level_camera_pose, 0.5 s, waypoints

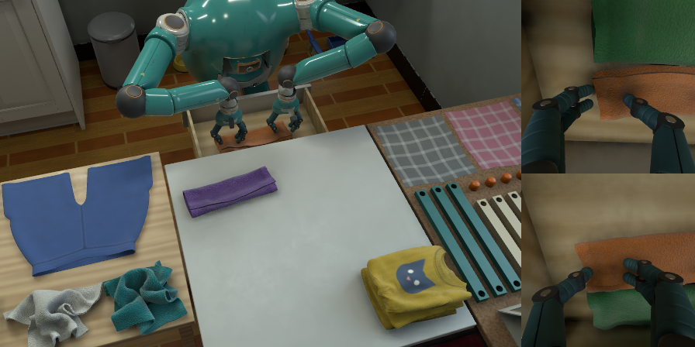R -78 1280 1137, -1 100 0, 96 1 28, 42, tips 0 -31 146, 12 29 147, -12 29 147. L 111 1278 1193, 0 100 0, -96 0 -27, 42, tips 0 30 145, 12 -29 146, -12 -29 146. Base. Camera 1993, 2 79 61, 100 -2 0
R480820534499600500596501528042t500500500i500500500m500500500 L528819548500600500404500473042t500500500i500500500m500500500 B500500500

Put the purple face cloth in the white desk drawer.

R478819534499600500596501528043 L530819549500600500404500472042
